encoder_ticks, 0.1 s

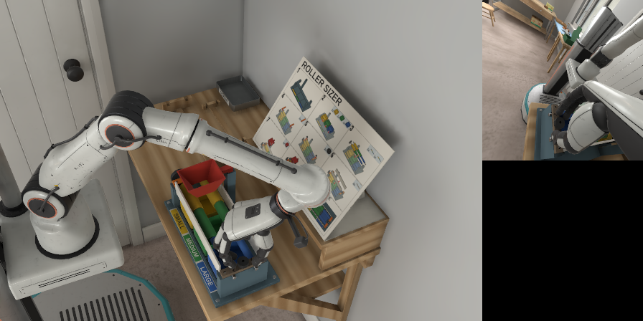R joints 33 34 78 -53 132 126, 455 -304 121, -1 -1 -100, -89 45 1, 37, tips 22 37 177, 34 95 178, 9 95 178, -14 58 93, -31 56 83. Torso joints 454. Base. Camera 135 -995 1232, 29 65 -71, 92 -39 2
2424,2440,2935,1444,3552,3479,37,22,37,177,34,95,178,9,95,178,-14,58,93,-31,56,83,454,0,0,2048

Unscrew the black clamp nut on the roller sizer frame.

2494,2454,2912,1599,3551,3704,19,22,49,177,34,89,178,9,84,178,-14,57,94,-30,55,85,454,0,0,2048
